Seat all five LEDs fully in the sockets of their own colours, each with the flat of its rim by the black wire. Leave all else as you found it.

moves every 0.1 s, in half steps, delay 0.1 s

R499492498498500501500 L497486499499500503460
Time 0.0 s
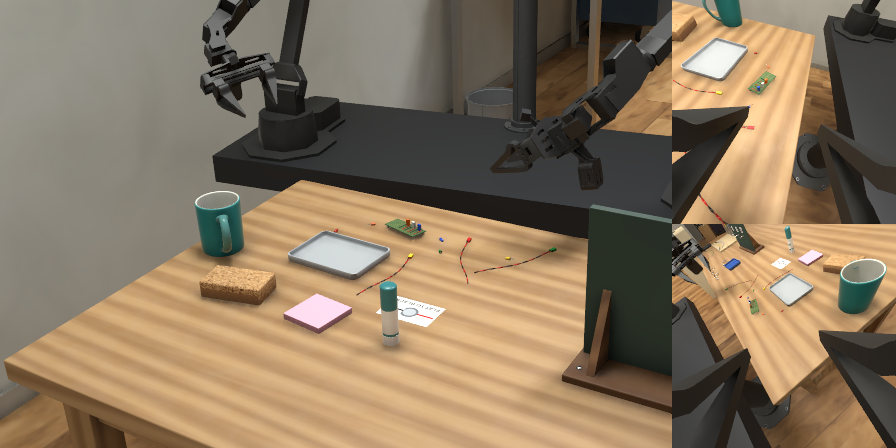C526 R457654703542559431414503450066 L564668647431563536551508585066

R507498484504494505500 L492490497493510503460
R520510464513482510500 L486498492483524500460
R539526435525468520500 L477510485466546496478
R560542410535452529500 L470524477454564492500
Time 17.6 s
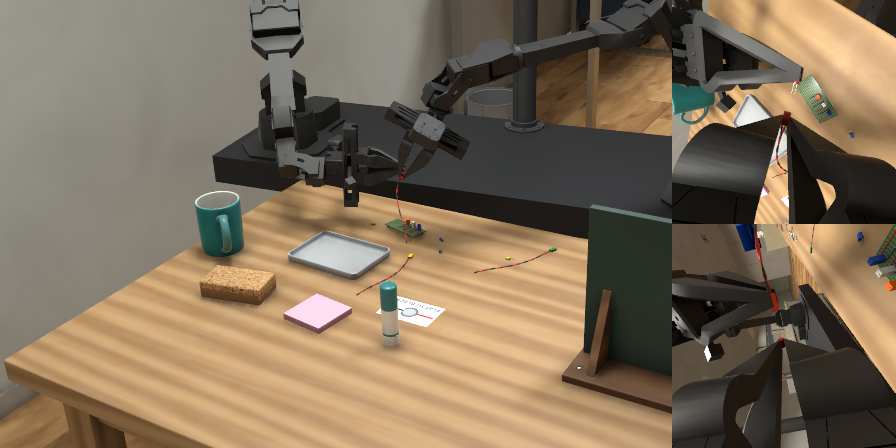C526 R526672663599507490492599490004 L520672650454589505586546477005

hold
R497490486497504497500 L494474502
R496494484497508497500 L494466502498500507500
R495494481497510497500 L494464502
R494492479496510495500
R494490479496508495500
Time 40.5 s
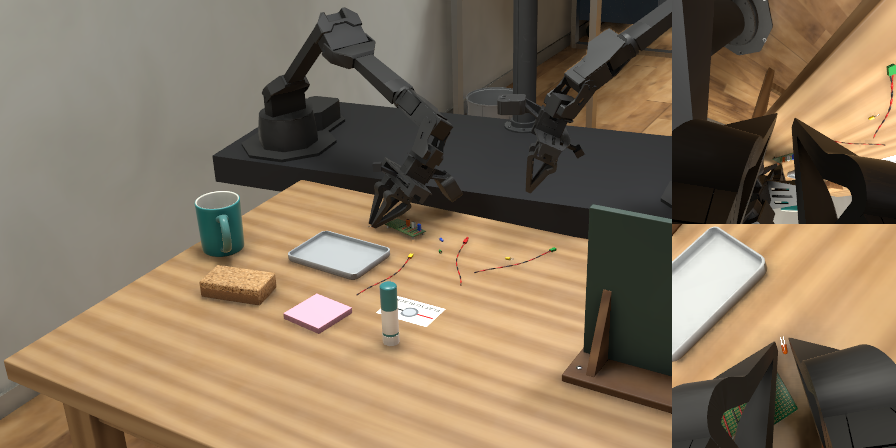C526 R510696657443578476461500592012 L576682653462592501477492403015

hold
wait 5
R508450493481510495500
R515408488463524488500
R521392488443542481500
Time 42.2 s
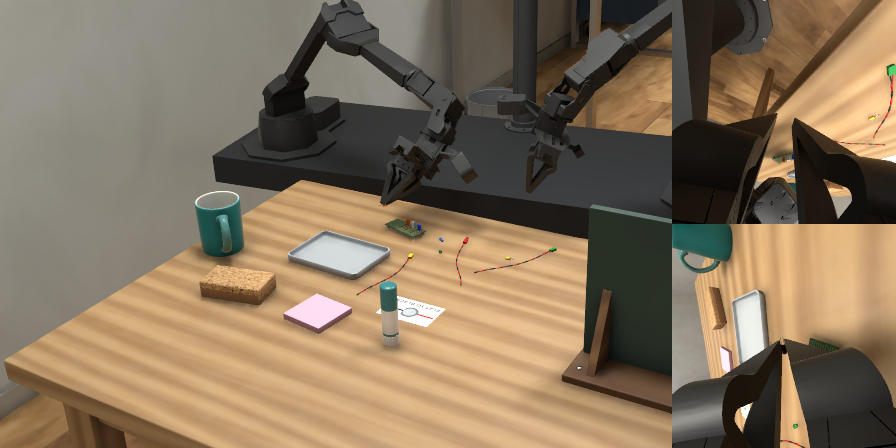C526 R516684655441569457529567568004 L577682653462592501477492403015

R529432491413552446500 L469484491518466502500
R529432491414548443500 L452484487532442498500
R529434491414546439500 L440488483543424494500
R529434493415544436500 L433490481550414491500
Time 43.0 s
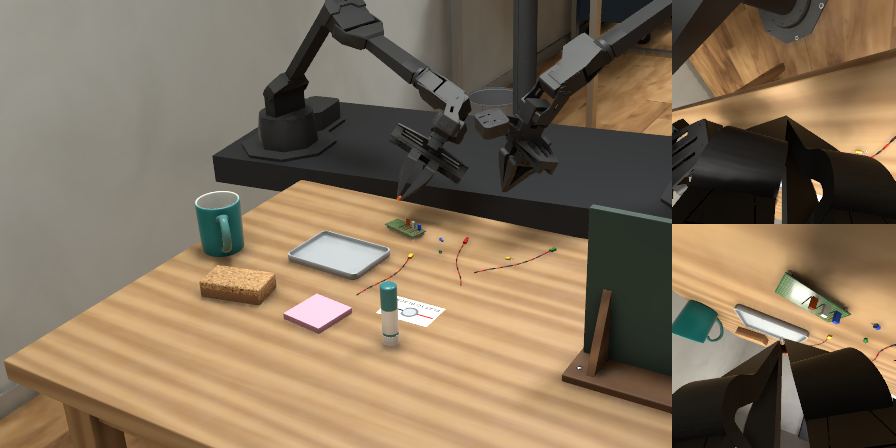C526 R524681653446554435584545468004 L563682650465593513546529416000

R526448496435528437500 L426498486554408483500
R521486498455518455500 L426498486555408481500
R514522499475508475500 L426498486557410480500
R508528499 L428500485556412478500
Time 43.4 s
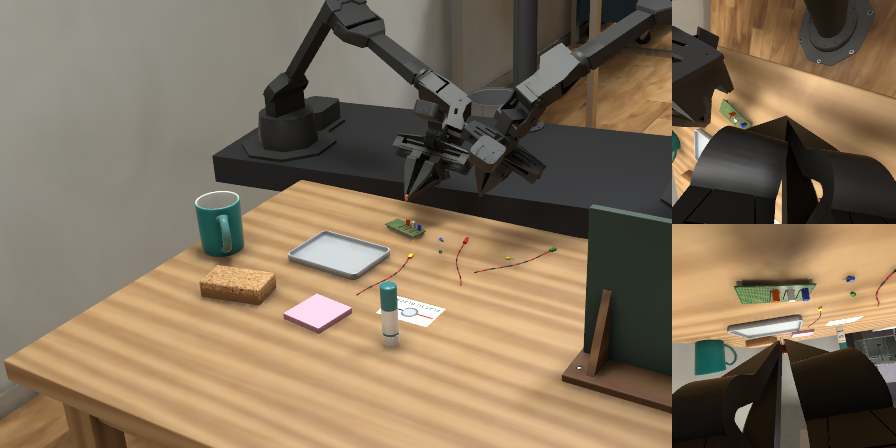C526 R527680653450549428585509447004 L554683649466592521580540455000

R506524500497498499500 L428500485555412476500
L428500485556412472500
R504498499 L427500488557414469500
L426500486557416469500
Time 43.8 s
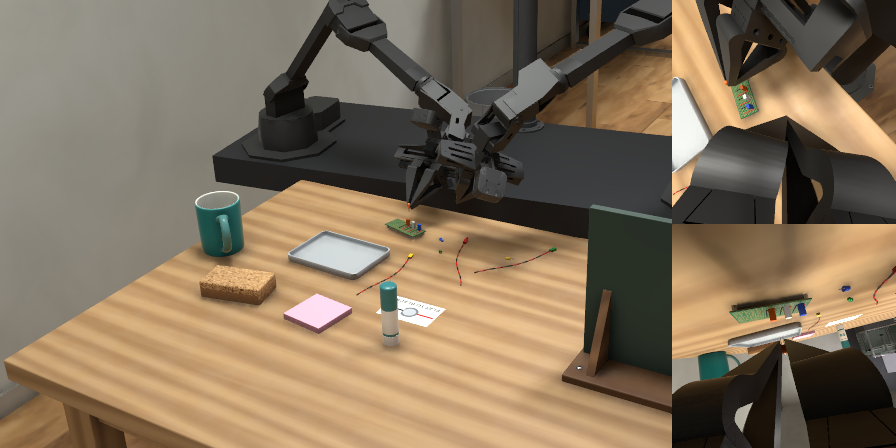C526 R527685653452549427584503446004 L544685647466588532594532512000

L426502486558418467500
L430506484553422466500
L435508489550432468500
L445510491539446474500
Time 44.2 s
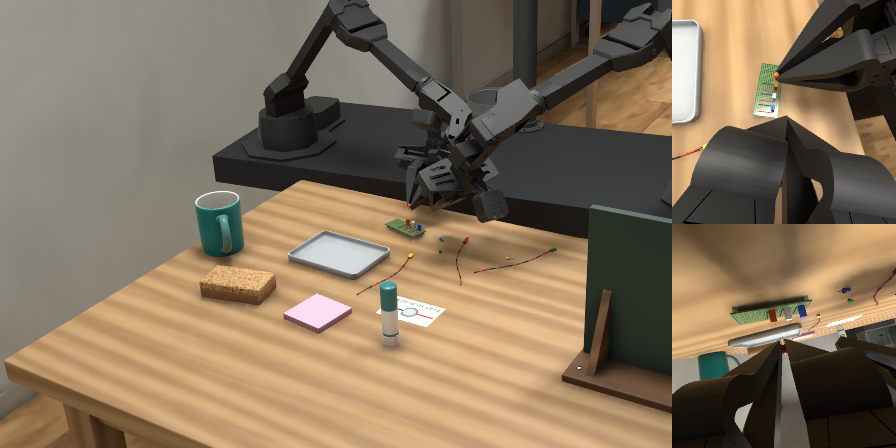C526 R527685653452549427584503446004 L533687645466584543580502559000

L457508493530460482500
L470500494518476491500
hold
hold
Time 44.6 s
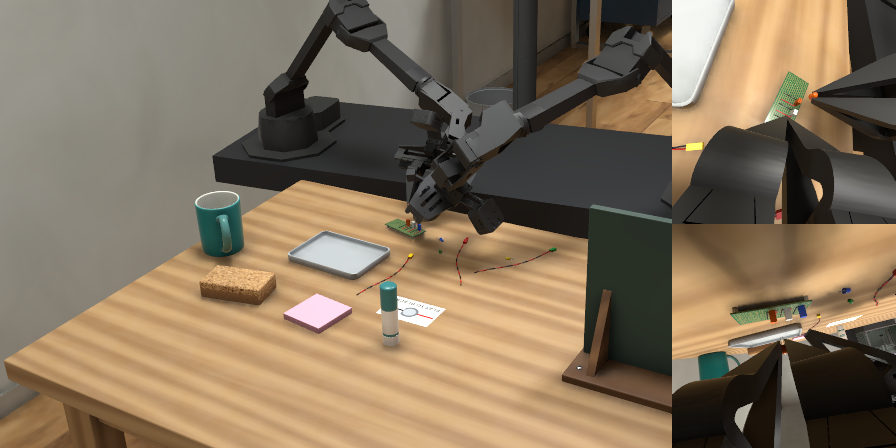C526 R527685653452549427584503446004 L527691645466580550561479576000

L492482495
L492482495501498504500
hold
hold
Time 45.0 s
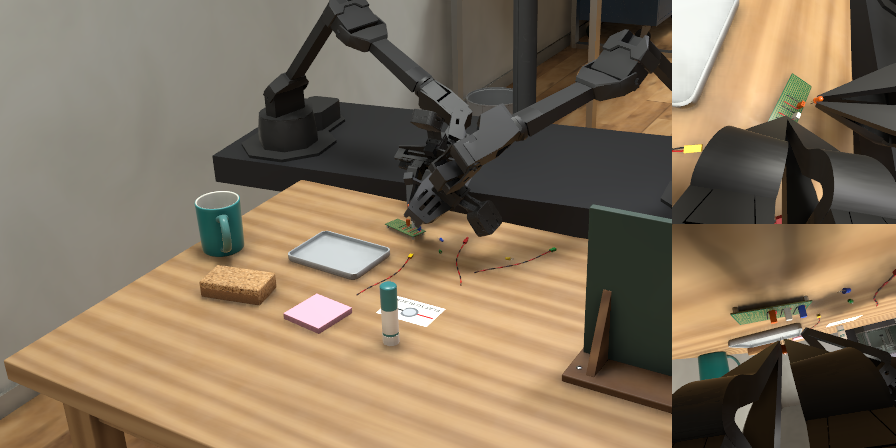C526 R527685653452549427584503446004 L526692645466579550560477577000

L494480496
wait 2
R503472497497496497500 L493492498
R500458496495492493500 L492504501500500504500
R500456496495490493500 L493512503
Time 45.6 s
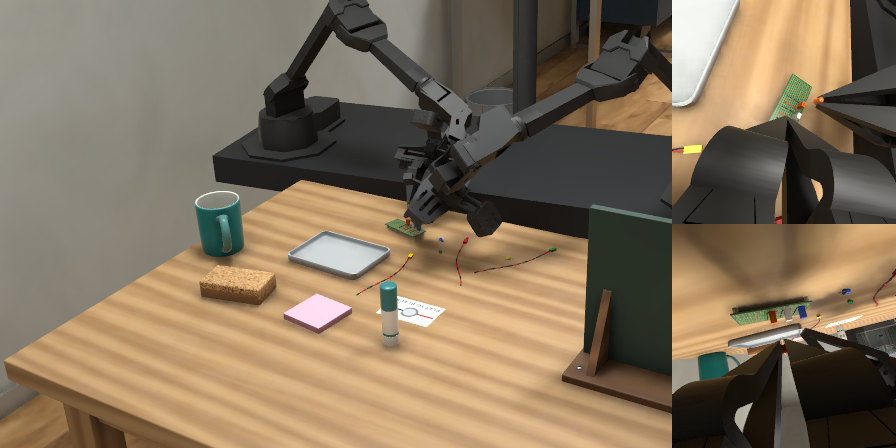C526 R527686653452549427585504447004 L526692645466579551560477577000

R499452496495490493500 L493516503
R498448494 L495512504
R498454494 L496510506
R496476495496498495500 L498508505
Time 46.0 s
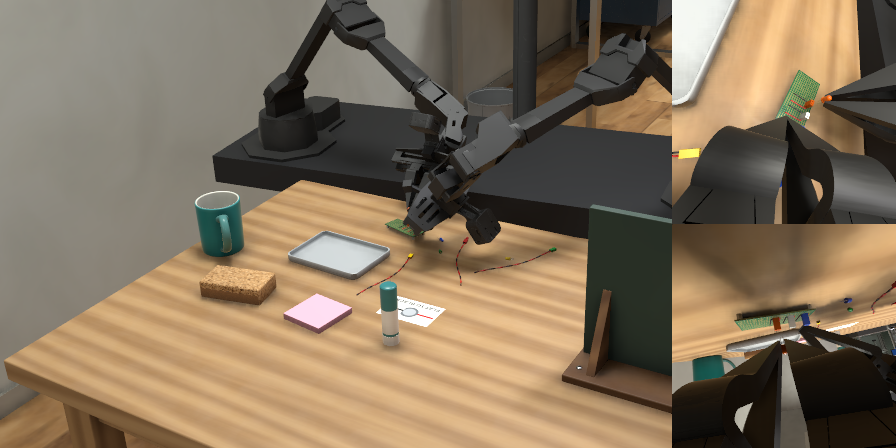C526 R527687654455550426587504451004 L525696645465579550560477577000

R496494495497498497500 L500508504500500500500
R496496495497498499500 L500504504
hold
hold
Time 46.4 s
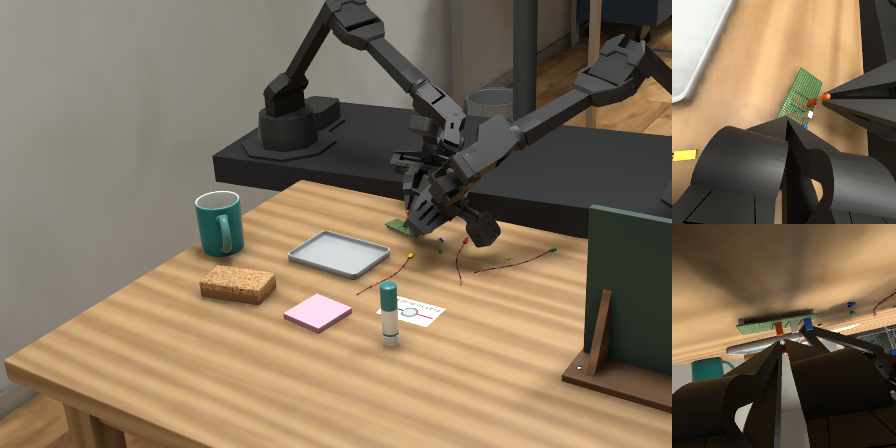C526 R527688654456551426587504451004 L525697645465579550560477577000

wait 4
R497484497497502499500
R497480497497502497500
R499480496
R500480494497500497500
R502480493
R503480492496498495500
R504480494496500495500
R502480499
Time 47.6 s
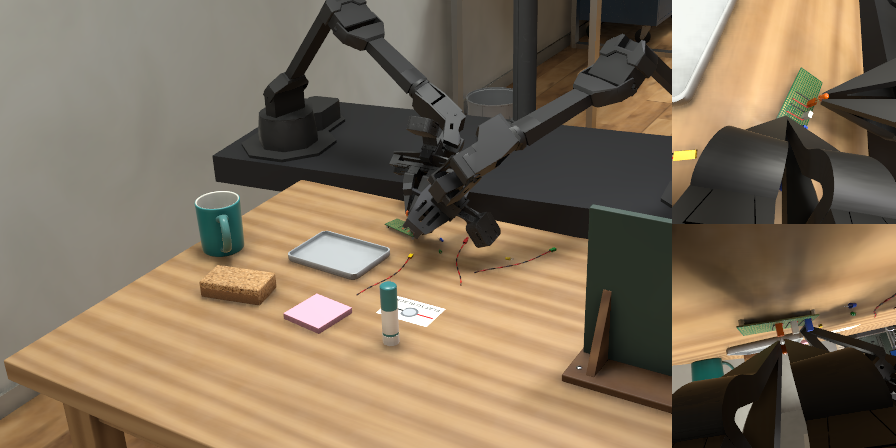C526 R527689653456551426587504451004 L525697645465579550560477577000

R502480499497502497500
R501482502
R500482500
R500484496499500496500
hold
R500486496
R500486496498500494500
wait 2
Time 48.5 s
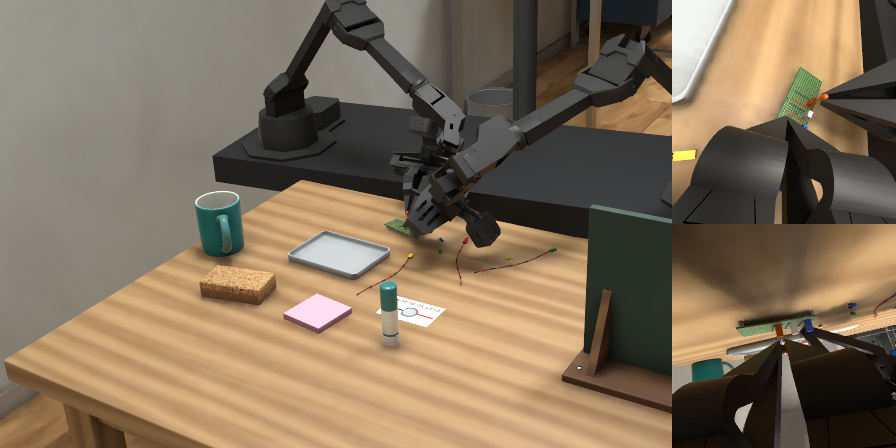C526 R527689653456551426587504451004 L525697645465579550560477577000

R501480497497500497500
R501474497496500500500
hold
R503472497494500500500
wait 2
